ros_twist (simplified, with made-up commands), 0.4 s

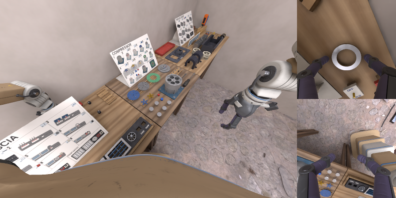R 297 -301 251, 0 0 -100, -98 21 0, 50, tips 0 -34 146, 0 33 146. L 329 578 15, 0 0 -100, 91 42 0, 80, tips 0 48 146, 0 -49 146. Base. Camera 89 7 648, 58 4 -81, 8 -100 0

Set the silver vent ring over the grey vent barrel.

right_twist: {linear: {x: 0.000, y: 0.000, z: 0.000}, angular: {x: 0.00, y: 0.00, z: 0.00}}
right_gripper: {position: 0.051}
right_thumb: {thumb_x: 0.000, thumb_y: 0.000, thumb_z: 0.000}
right_index: {index_x: 0.000, index_y: 0.000, index_z: 0.000}
left_twist: {linear: {x: 0.000, y: 0.000, z: 0.000}, angular: {x: 0.00, y: 0.00, z: 0.00}}
left_gripper: {position: 0.042}
left_thumb: {thumb_x: 0.000, thumb_y: -0.040, thumb_z: -0.003}
left_index: {index_x: 0.000, index_y: 0.071, index_z: -0.007}
cmd_vel: {linear: {x: 0.000, y: 0.000}, angular: {z: 0.000}}
